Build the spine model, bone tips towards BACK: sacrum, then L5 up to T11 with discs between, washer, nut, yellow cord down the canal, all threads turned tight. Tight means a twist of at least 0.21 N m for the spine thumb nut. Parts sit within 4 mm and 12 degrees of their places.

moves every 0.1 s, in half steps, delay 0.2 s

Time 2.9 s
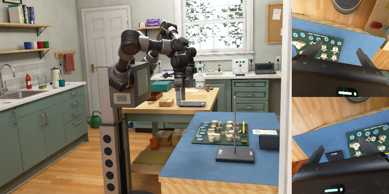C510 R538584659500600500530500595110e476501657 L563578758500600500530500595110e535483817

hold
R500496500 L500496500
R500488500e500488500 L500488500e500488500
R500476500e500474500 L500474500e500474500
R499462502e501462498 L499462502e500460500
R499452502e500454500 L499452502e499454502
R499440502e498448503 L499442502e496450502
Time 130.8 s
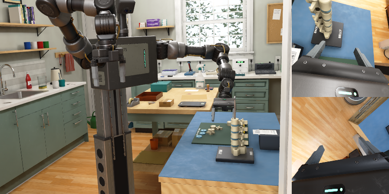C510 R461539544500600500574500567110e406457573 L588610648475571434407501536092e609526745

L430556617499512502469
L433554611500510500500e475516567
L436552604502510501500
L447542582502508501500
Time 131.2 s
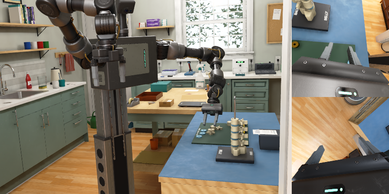C510 R461538544500600500574500567110e406456573 L573622673470571436410500543044e604531764

L464530558e481514538
L482514529500502500500
hold
hold
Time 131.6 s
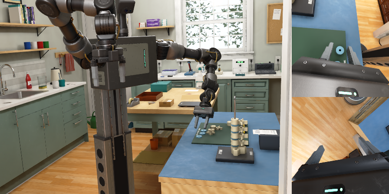C510 R461539544500600500574500567110e406457572 L565628686468571437411500546044e600534772

hold
L500500500
hold
L498508499
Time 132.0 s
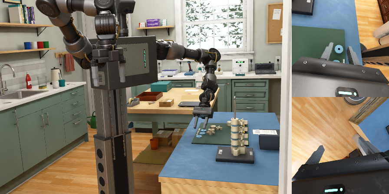C510 R461539544500600500574500567110e406456573 L565628686467571437411500546044e600534772

L497524493
L494538487
L492546486
L494542487
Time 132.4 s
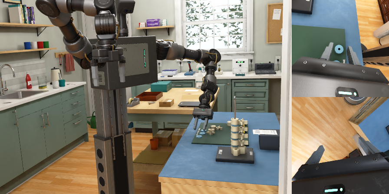C510 R461538544500600500574500567110e406456573 L564632685467571437411500546044e601537769

L497534493
L498520499
L499508502
hold
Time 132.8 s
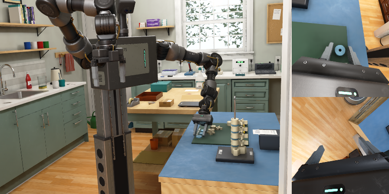C510 R461539544500600500574500567110e406456573 L564639683467571437411500546044e601541765

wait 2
L500500500500500500460
L500500500500500500460
L500500500500500500460
hold
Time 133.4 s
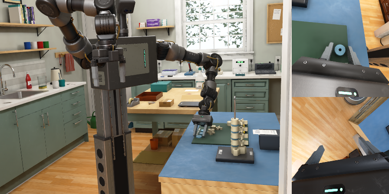C510 R461539544500600500574500567110e406456573 L564639683467571437411500546044e601542765

L500500500500500500490
L500500500500500500490
L500488500500500500490
L501466498
L508438484500494500500
